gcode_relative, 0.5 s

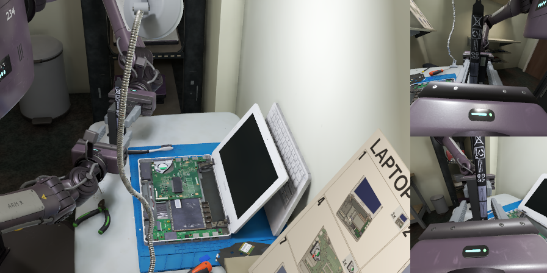R 327 71 167, 3 100 -4, 100 -3 0, 56. L 328 95 191, -4 -100 5, -100 4 0, 40. Base. Camera 718 -893 916, -14 79 -59, 98 21 4

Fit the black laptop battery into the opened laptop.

T1 G91 G1 X0.3 Y4.1 Z0.2 A0.0 B0.0 C0.0 S49.5
T2 G91 G1 X0.0 Y0.0 Z0.0 A0.0 B0.0 C0.0 S34.9
